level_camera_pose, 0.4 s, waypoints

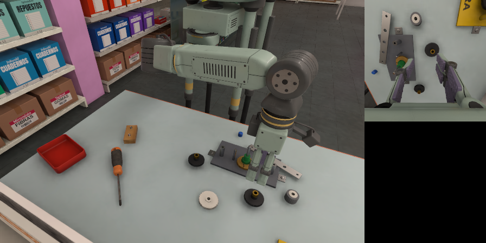R 187 413 335, 0 100 -1, -45 -1 -89, 52. Base. Camera 520, 0 63 78, 100 0 0
R547603334500600499455499411052 B500500500

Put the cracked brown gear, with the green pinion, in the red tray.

R547599348500600500455500411063
